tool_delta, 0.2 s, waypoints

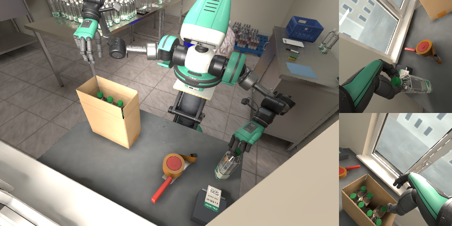R -275 336 620, 6 99 -15, -17 -14 -97, 54, tips 15 13 124, 24 82 125, 6 82 125, -10 41 66, -22 39 60. L 321 551 344, 4 96 -28, 89 9 44, 20, tips 16 -28 124, 23 -63 125, 4 -64 125, -10 -42 57, -21 -41 52. Base. Camera 792, 6 72 70, 100 -8 0

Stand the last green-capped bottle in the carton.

R500499500500500500501t499500500m500500500r500500500l501500499 L499499496500500500485t502467486i498517494m501519491r499499499l500499499 B500500500
